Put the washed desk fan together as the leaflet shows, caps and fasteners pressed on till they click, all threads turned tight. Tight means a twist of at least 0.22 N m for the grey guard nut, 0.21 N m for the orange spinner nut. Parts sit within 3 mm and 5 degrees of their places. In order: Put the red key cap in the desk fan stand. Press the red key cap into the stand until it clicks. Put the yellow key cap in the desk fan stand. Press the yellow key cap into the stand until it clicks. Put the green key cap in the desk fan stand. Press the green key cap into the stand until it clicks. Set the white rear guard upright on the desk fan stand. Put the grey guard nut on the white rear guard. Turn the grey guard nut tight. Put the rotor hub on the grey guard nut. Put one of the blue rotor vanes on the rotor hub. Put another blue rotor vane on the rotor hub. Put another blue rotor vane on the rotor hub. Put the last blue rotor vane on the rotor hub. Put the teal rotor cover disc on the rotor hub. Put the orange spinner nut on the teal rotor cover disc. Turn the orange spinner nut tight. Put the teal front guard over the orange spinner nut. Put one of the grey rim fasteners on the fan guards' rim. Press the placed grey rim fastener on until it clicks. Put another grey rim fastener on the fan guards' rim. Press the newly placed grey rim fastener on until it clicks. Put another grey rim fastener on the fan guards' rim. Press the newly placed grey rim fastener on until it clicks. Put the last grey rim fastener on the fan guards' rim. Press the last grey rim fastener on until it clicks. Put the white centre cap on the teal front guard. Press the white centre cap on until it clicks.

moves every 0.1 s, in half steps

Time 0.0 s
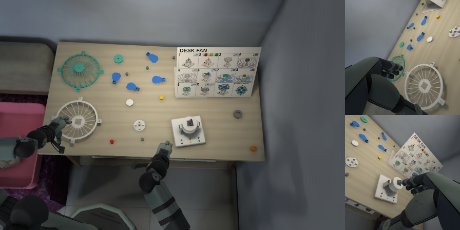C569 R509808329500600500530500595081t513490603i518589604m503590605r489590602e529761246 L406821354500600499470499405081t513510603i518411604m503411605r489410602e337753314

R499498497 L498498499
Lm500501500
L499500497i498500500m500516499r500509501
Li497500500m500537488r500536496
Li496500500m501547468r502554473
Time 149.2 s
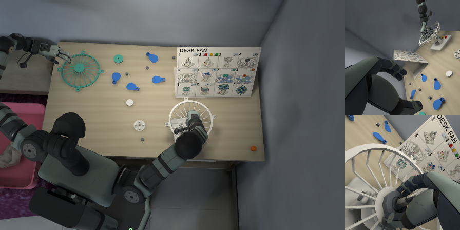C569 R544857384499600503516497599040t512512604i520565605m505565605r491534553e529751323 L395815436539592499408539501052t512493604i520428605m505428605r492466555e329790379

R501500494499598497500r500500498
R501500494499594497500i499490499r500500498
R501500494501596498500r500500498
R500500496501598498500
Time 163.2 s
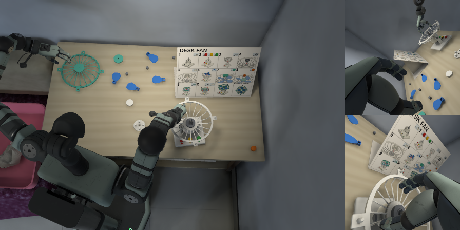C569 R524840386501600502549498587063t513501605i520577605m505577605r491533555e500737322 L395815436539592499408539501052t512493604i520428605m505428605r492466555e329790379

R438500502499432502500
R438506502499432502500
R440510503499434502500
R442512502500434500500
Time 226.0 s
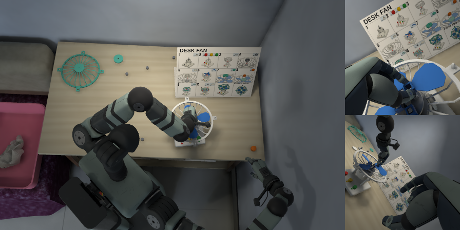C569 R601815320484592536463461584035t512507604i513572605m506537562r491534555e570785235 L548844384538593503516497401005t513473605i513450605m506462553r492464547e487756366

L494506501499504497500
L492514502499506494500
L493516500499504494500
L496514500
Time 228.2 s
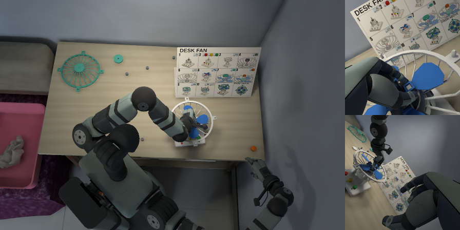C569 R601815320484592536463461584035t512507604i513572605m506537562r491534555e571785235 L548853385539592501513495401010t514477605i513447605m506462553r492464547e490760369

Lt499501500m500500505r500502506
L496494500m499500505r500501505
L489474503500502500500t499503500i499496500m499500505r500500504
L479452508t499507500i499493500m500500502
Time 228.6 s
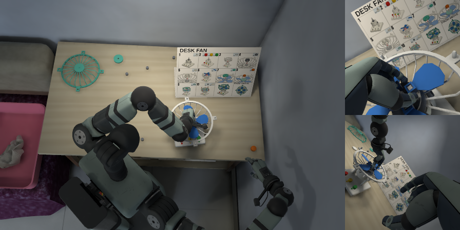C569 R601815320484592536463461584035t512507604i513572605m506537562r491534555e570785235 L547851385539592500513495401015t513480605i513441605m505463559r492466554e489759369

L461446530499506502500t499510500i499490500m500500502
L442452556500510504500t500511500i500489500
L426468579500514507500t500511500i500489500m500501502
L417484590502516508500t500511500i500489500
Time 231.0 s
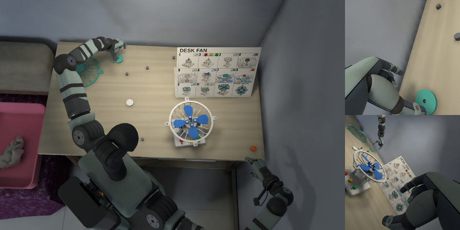C569 R600815321484592536463461584035t512507604i513572605m506537562r491534555e571785235 L449872487500600498440499420047t513501605i512420606m505464562r492466555e409785414

L475526522
L485518512502502501500
L494512506
L499508502
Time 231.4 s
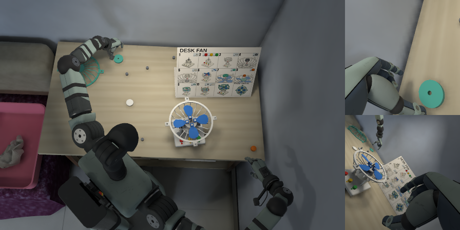C569 R600815320484592536463461584035t512507604i513572605m506537562r491534555e570785235 L446877491500600499438499421047t513501605i512420606m505464562r492466555e410789416

L499504497
hold
hold
hold
hold
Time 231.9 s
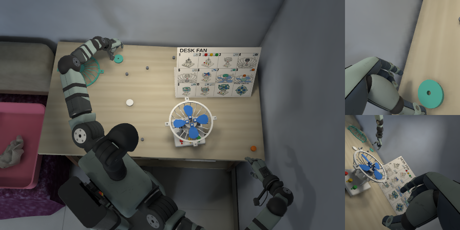C569 R600815320484592536463461584035t512507604i513572605m506537562r491534555e570785235 L446877491500600499438499421047t513501605i512420606m505464562r492466555e411790416

hold
L502498497
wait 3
Li501500500m500500501
Lt500502500i502497500m499499510
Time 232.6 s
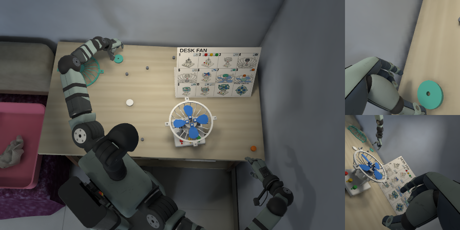C569 R600815320484592536463461584035t512507604i513572605m506537562r491534555e571785235 L446877491500600499438499421047t513501605i512420606m505464562r492466555e411790416

Lt500506499i505494499m499490527
Lt500508499i506492499m499465539
Lt500507498i505494499m501454532
Lt500504499m501462516
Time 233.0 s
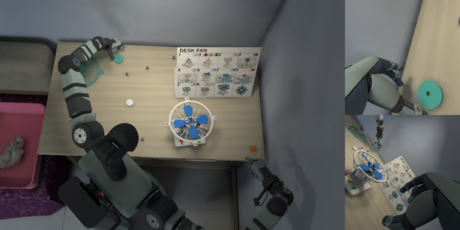C569 R600815320484592536463461584035t512507604i513572605m506537562r491534555e571785235 L446877491500600499438499421073t513509604i519412604m504435603r492466555e411790416

Lm501475503
Lm500489499
hold
L499510494t500495501i500503501m500503499
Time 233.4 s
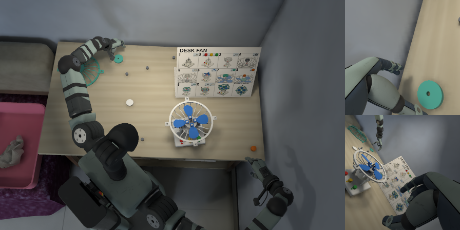C569 R600815320484592536463461584035t512507604i513572605m506537562r491534555e570785235 L446877491500600499438499421081t512510603i519411604m505411605r492466555e411790416

L497532486t500496501i500505501
L496548483t500495501m500505500
L498548487t500495500i500505500m500505500
L500538493503500499500t500494500i501504500m500505500
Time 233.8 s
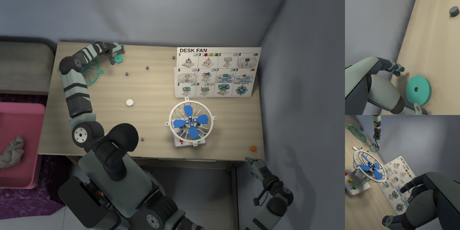C569 R600815320484592536463461584035t512507604i513572605m506537562r491534555e570785235 L446886489500600499438499421075t513504605i519417605m505417605r492466555e411794417

L500528496i501504500m500505500
L499516497t500495500i500504500m500505500
Lt500495500i500504500m500505500
Lt500495500i500504500m500505500
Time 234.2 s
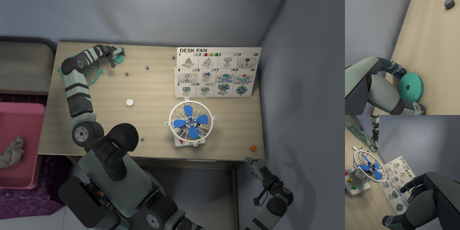C569 R600815321484592536463461584035t512507604i513572605m506537562r491534555e570785235 L446890488500600500438500421062t513498604i520423605m505423605r492466555e412796418

Lt500495500i500504500m500505500
Lt500495500i500504500m500505500
Lt500495500i500504500m500505500
Lt500495500i500504500m500505500
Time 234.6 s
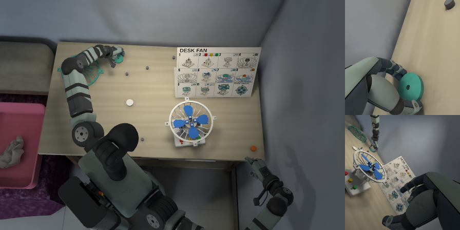C569 R600815320484592536463461584035t512507604i513572605m506537562r491534555e570785235 L446890488500600500438500421051t513492604i520427605m505429605r492466555e412796418

Lt500496500i500505500m500505500
Lt500501500m500505500
Lt500497500i500501500m500501500
Lt500491500i500501500m500501500r500500499
Lt501486499i499503500m500503499r500500497
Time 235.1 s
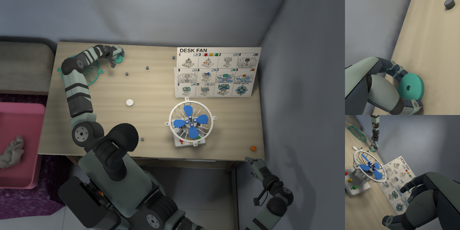C569 R600815320484592536463461584035t512507604i513572605m506537562r491534555e570785235 L446890488500600500438500421048t513491605i520430605m505432605r492466555e412796418

hold
L499488497t501488499i499506500m500507499
L501468498500502500500r500500498e487486494
L510450487500504500500r500500498
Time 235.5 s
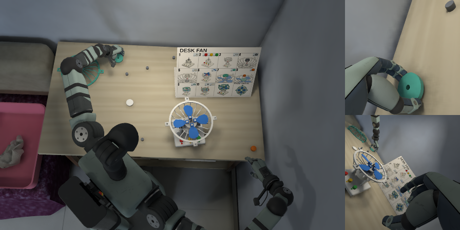C569 R600815321484592536463461584035t512507604i513572605m506537562r491534555e571785235 L446889488500600500438500421046t513489605i520430606m505432605r492466552e411795417

L527446467500510500500r500500498
L546446444500516500500
L565444425500524500500t500488498r500500498
L576442415500528500500
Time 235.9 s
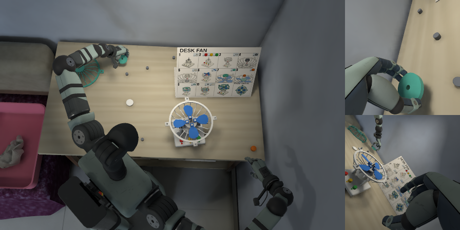C569 R600815320484592536463461584035t512507604i513572605m506537562r491534555e571785235 L455876478500600500430500429046t513489605i520430606m505432605r492466550e406785414

L578442412500532500500
L578446412499534502500t500488499r500499499
L578448412499536502500
L581448411498538499500e521462489
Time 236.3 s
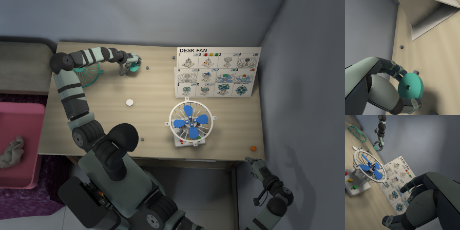C569 R600815320484592536463461584035t512507604i513572605m506537562r491534555e571785235 L472865460499600501414500448046t513489604i520430606m505432605r492465548e408774410

L581450411498540499500e524466491
L581452411498540499500r500499499
L581452411500540500500
L582454409500540500500
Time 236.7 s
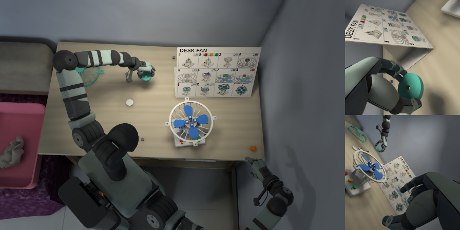C569 R600815320484592536463461584035t512507604i513572605m506537562r491534555e571785235 L490855441500600500403500475046t513489605i520430606m505432605r492464547e414766408

L582456409498542499500
L581458407498542499500
L581460407498540499500
L582462409500538500500e564478492
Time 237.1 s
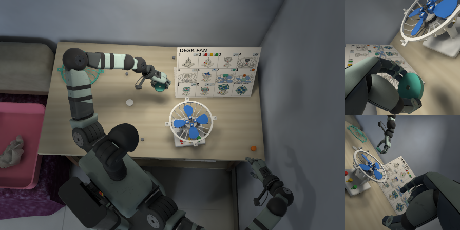C569 R600815320484592536463461584035t512507604i513572605m506537562r491534555e571785235 L508846422500600500400500505046t513489605i520430606m505432605r492464547e426759406

L583464408500538500500
L583466408499538497500
L583470408499536497500
L581478407498532499500
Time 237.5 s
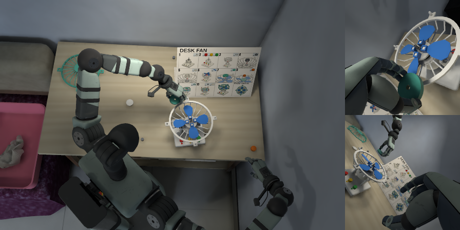C569 R601815320484592536463461584035t512507604i513572605m506537562r491534555e571785235 L524840405500600500404500529046t513489605i520430606m505432605r492464547e441755403

L581486407500530500500
L571498419500524500500
L555512438498518499500
L534520460499512497500
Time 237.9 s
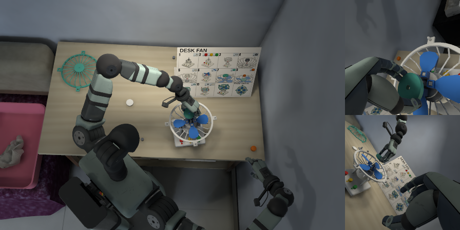C569 R601815320484592536463461584035t512507604i513572605m506537562r491534555e570785235 L541839386499600500413500549046t513489605i520430606m505432605r492464547e458755398

L516522482499508497500
L504518493
L499512497
L497506498
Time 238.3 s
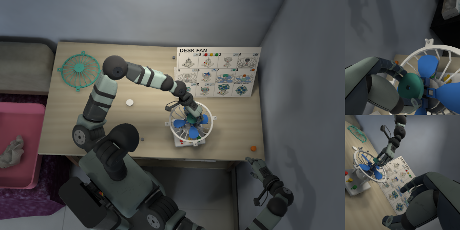C569 R600815320484592536463461584035t512507604i513572605m506537562r491534555e570785235 L544843383500600499415501552046t513489605i520430606m505432605r492464547e462758398

hold
L497500501
hold
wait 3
L494498501
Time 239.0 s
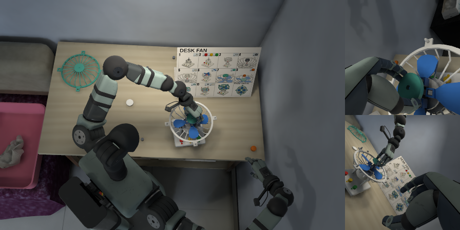C569 R601815320484592536463461584035t512507604i513572605m506537562r491534555e570785235 L544843383500600499414501552046t513489605i520430606m505432605r492464547e462758398

L493498503500502500500
hold
L497500501
hold
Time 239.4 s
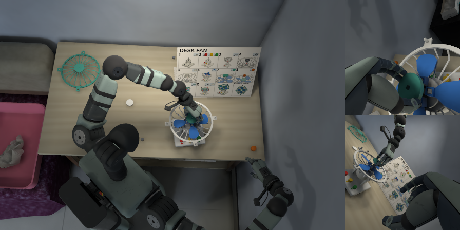C569 R601815320484592536463461584035t512507604i513572605m506537562r491534555e570785235 L544843383500600499415501552046t513489605i520430606m505432605r492464547e462758398

hold
L497502498
L498506496501500498500
L498508496
